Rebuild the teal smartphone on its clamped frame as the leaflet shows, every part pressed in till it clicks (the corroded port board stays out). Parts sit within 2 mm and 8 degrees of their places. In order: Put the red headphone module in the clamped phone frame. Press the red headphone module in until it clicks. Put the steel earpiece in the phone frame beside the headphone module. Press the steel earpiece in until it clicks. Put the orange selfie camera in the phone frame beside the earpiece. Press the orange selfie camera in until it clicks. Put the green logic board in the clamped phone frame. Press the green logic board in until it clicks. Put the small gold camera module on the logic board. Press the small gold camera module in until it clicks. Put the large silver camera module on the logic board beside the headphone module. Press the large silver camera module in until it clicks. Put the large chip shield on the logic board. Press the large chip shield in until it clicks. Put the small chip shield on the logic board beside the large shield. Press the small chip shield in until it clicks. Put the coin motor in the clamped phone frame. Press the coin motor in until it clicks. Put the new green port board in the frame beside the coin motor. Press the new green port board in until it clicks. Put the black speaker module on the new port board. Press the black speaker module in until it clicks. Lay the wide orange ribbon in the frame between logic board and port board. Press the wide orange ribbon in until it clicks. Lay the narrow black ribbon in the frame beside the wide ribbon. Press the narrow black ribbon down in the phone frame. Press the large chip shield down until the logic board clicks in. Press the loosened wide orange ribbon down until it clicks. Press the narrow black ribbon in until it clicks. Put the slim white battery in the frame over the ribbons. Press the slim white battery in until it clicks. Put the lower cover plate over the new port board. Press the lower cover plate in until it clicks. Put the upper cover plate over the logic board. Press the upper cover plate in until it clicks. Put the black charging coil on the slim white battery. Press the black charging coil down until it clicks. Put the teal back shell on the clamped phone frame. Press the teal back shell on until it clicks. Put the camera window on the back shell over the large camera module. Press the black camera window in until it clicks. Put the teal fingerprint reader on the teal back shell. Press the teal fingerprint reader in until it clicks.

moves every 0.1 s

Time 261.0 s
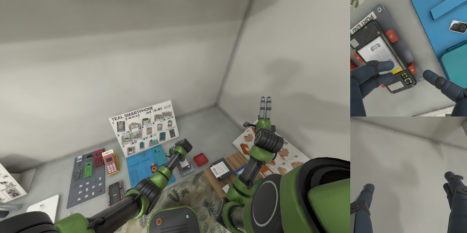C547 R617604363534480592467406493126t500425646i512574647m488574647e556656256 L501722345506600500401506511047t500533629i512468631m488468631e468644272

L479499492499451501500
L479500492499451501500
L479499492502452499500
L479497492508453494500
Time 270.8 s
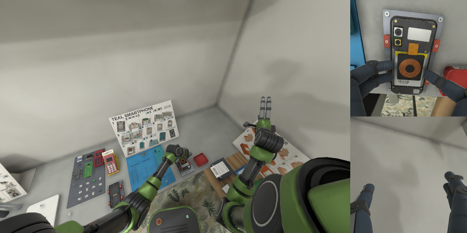C546 R617604363534480592467406493126t500425646i512574647m488574647e557656256 L514723343502600500591499541050t500534630i512467631m488467632e457651261

hold
hold
L493498497499500503500
L486498495498500505500
L481498494498500507500
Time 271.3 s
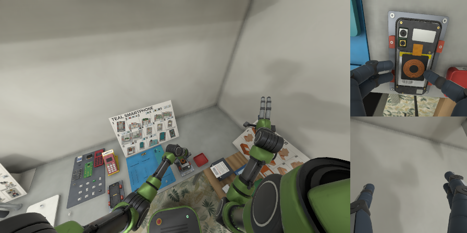C547 R617604363534480592467406493126t500425646i512574647m488574647e557656256 L512723342498600498591502541050t500534630i512467631m488467632e456651261

L480501494498500507500
L486503495498500506500
L493506497
L498507499
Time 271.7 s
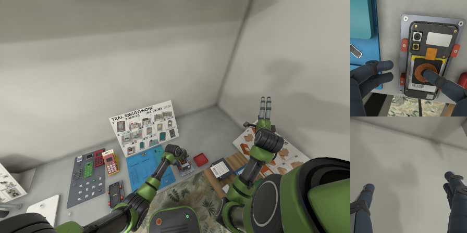C546 R617604363534480592467406493126t500425646i512574647m488574647e557656256 L507724341492600496591509541050t500534630i512467631m488467632e456652260

L499508499
L499507499
L498508498500500500500
Lt500502502
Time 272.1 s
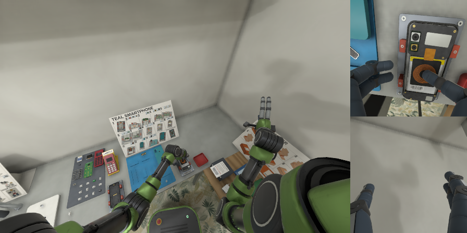C546 R617604363534480592467406492126t500425646i512574647m488574647e557656257 L508725342493600497591508541047t500531628i512467631m488467632e456651261

hold
Lt500504503
hold
Lt500505504
hold
L497500498t500506504
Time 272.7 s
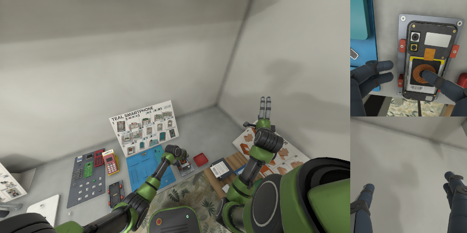C546 R617604364534480592467406493126t500425646i512574647m488574647e557656257 L508725342494600497591507541047t500531629i512467631m488467632e456652261

L497489498t500506504
L492485500t500515514i500493510m500493510
L485487504500500500500t500521517i500489514m500489514
L471493510t500513511i500484513m500484513
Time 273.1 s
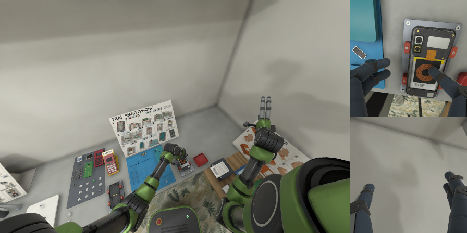C547 R617604363534480592467406493126t500425646i512574647m488574647e557656256 L505721342493600497591507541074t500549645i512458643m488458643e455652260

L457499515501500498500t500508504m500489506
L446503520501499498500t500502500i500494502
L441503522501499497500t500501500
L439502522501500497500
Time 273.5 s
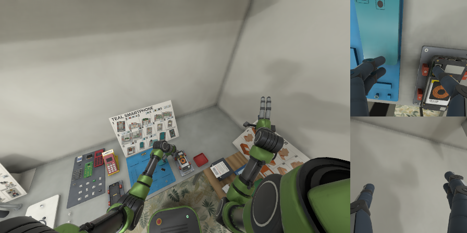C546 R617604363534480592467406493126t500425646i512574647m488574647e557656256 L488722349497600498591504541089t500555646i512449647m488449646e450652260

L440501522501500497500t500498500
L441500526503498499500t500491501
L455503518501498499500t500495500
L470502511501499499500
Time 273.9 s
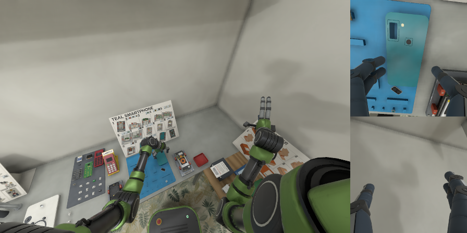C547 R617604363534481592466406493126t500425646i512574647m488574647e557656256 L471722356500600499591501541086t500552646i512449647m488449646e446651264

L485501505
L494500500
hold
hold
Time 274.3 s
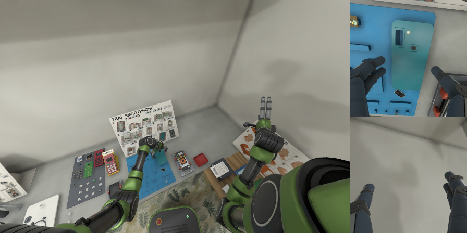C546 R617604363534480592467406493126t500425646i512574647m488574647e557656256 L468723357500600499591500542085t500552646i512449647m488449646e445651265

hold
L500507499
L500514499
L500516498501501500500
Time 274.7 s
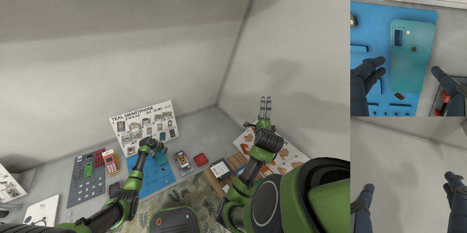C547 R617604363534480592466406493126t500425646i512574647m488574647e557656256 L468726357500600499591500542085t500552646i512449647m488449646e445651265

L500513499
L500508499
L500505499
L500503499
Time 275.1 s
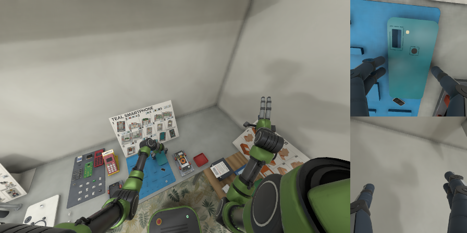C547 R617604363534480592467406493126t500425646i512574647m488574647e557656256 L468729357500600500591500541085t500552646i512449647m488449646e445651266

hold
hold
Lt500496500i500504500m500505500
Lt500495500i500505500
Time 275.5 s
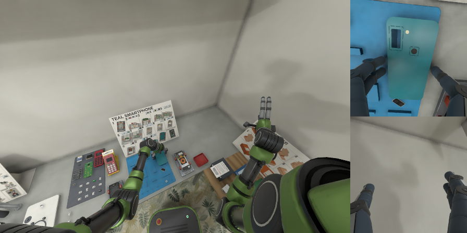C547 R617604363534480592467406493126t500425646i512574647m488574647e557656256 L468729357500600500591500541082t500550646i512451646m488451646e445651266

Lt500495500i500505500m500505500
Lt500495499i500505499m500505498
Lt500495496i500505497m500505496
Lt500499499i500505495m500504497
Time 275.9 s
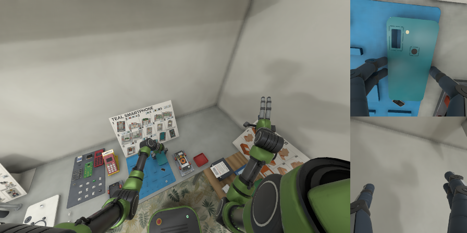C547 R617604363534480592467406493126t500425646i512574647m488574647e557656256 L468729357500600500591500541073t500546643i512456645m488456644e445651266

Lt500496501i500504500m500504501
Lt500492502i500505502m500505502
L499499499t500487500i500506502m500507501
L499497499t500489500i500508501m500508500
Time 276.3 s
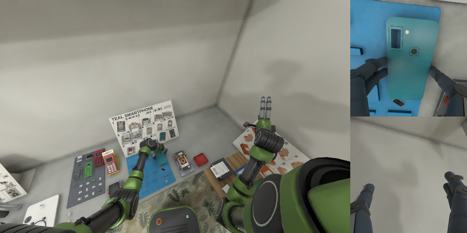C547 R617604363534480592467406493126t500425646i512574647m488574647e557656256 L468729357500600500591500541072t500545645i512456645m488456645e445651266

L499495499i500509499m500509499
L499492499
L500490499
L500487499
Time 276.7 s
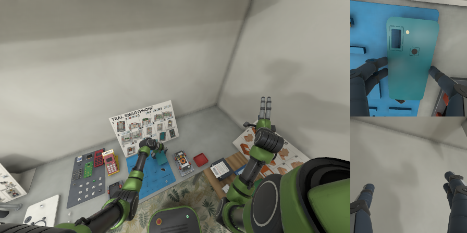C547 R617604363534480592466406493126t500425646i512574647m488574647e557656256 L468726357500600500591500541072t500545645i512456645m488457645e445651265

L500487499
L500490499
hold
hold
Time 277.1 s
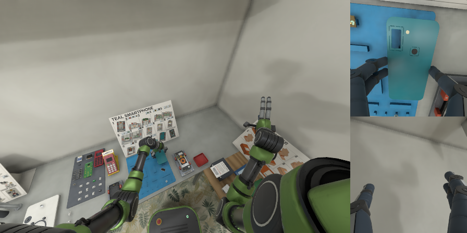C547 R617604363534480592467406493126t500425646i512574647m488574647e557656256 L468724357500600500591500541072t500545645i512456645m488457645e445651265

L499499499
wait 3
L511487496499500501500
L525477493
L543478488499500503500
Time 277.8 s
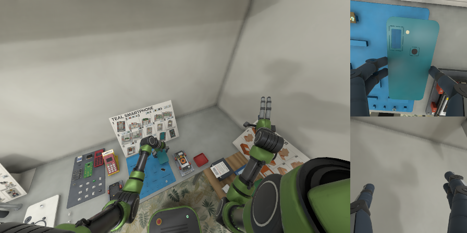C547 R617604363534480592466406493126t500425646i512574647m488574647e557656256 L473719355499600499591501541072t500545645i512456645m488457645e446651264

L557488484499500504500
L566496482498500505500
L569499482498500504500
L569501481498500504500
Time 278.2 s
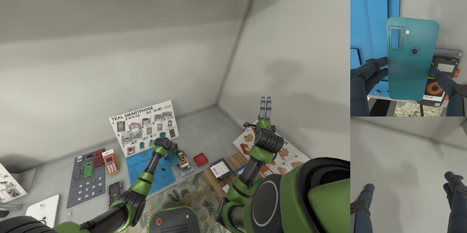C546 R617604363535480592467406493126t500425646i512574647m488574647e557656256 L495718350493600497591507541072t500545645i512456645m488457645e452651263

L567502481498499504500
L556504484
L542505487499500502500
L524505492
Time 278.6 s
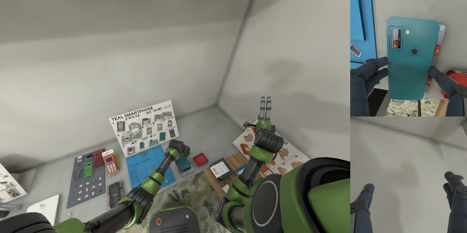C547 R617604363535480592467406493126t500425646i512574647m488574647e556656256 L513719345489599495590512541072t500545645i512457645m488457645e459649266

hold
hold
hold
hold
hold
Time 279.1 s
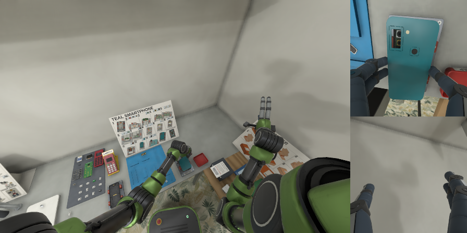C547 R617604363534480592467406493126t500425646i512574647m488574647e557656256 L515720344489599495590512541072t500545645i512457645m488457645e461649266

hold
L497505499503501493500
L495511499505501488500
L495513498505501488500
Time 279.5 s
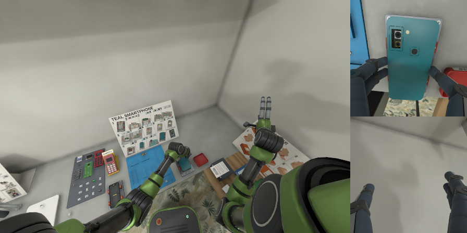C547 R617605363534480592467406493126t500425646i512574647m488574647e556656256 L514722344497600498591503540072t500545645i512457645m488457645e459650264

L497509498
L499505498
L500502499
hold
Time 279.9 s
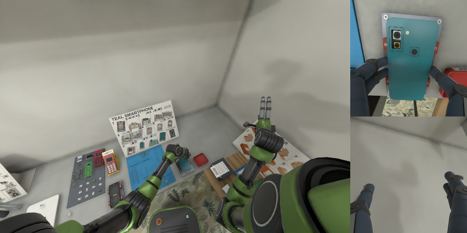C546 R617604363534480592467406493126t500425646i512574647m488574647e557656256 L514724344501600500592499540072t500546645i512457645m488457645e457651262

Lt500492500i500505500m500505500
Lt500497500i500502500m500502500
Lt500501500i500499501m500499501
L499500499t500502500i500498501m500497501
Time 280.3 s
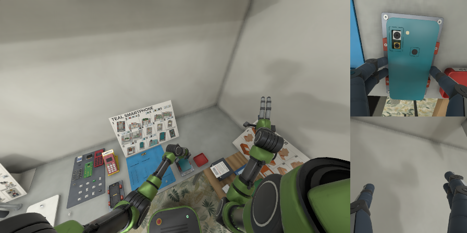C546 R617604363534480592467406493126t500425646i512574647m488574647e557656256 L514724344501600500592499540074t500547645i512456646m488456645e457651262

Lt500503500i500496501m500496501
Lt500503500i500495501m500495501
Lt500504500m500495500
Lt500502500m500497500
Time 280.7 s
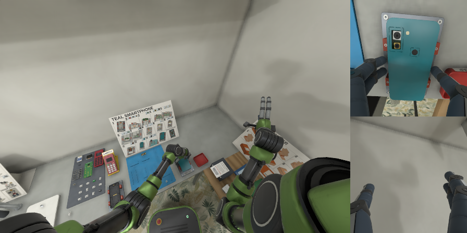C547 R617604363534480592467406493126t500425646i512574647m488574647e557656256 L514724344501600500592499540083t500551645i512451647m488451646e457651262

L499497499
L499490499
L499483499
L499484499
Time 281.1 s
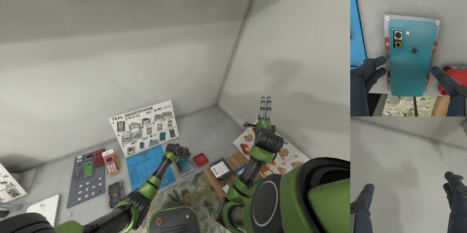C547 R617604363534480592467406493126t500425646i512574647m488574647e557656256 L514721344501600500592499540084t500551645i512451647m488450646e457651262

hold
hold
hold
hold
L492498496499500502500
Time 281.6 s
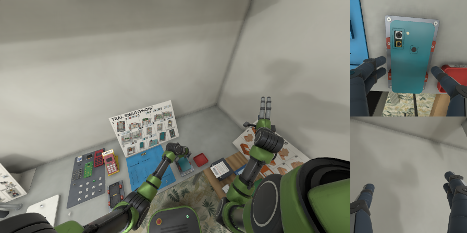C547 R617604363534480592467406493126t500425646i512574647m488574647e557656256 L514720344501600500592499540084t500551645i512451647m488450646e456651261

L485497492499500503500
L479498489498500505500
L477499489498500505500
L477499489498500505500
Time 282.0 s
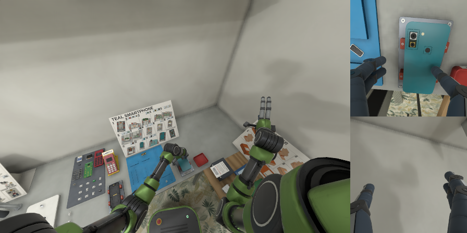C546 R617604363534480592467406493126t500425646i512574647m488574647e557656256 L507719341496600498592504540084t500551645i512451647m488450646e455652259

L478501490498500505500
L485503492
L492506496
L497510498
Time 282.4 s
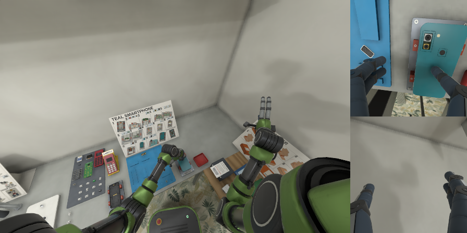C546 R617604363534480592467406493126t500425646i512574647m488574647e557656256 L502720339493600497591508540084t500551645i512451647m488450646e453653257

L499512499
L498514498
L498516498t500501501
Lt500502501
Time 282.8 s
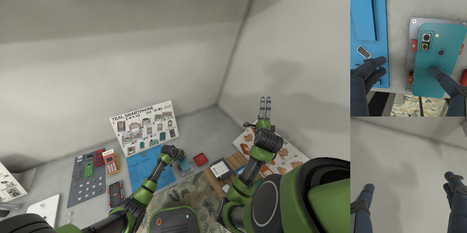C546 R617604364534480592466406492126t500425646i512574647m488574647e557656258 L503721341496600498592505539082t500549645i512451647m488450646e453653258

L497514498
Lt500503502
Lt500504502
hold
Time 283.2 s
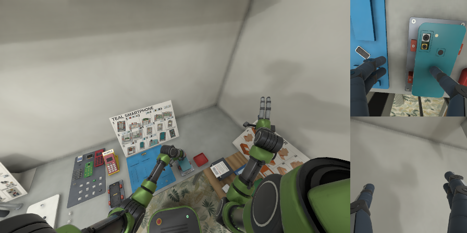C546 R617604364534480592466406492126t500425646i512574647m488574647e557656258 L503721341497600499592503539081t500549645i512451647m488450646e452653257

hold
L497502498t500505501
L497492498497500506500t500497500i500504500m500505500
L496488498497507507500t500489492i500512492m500513492
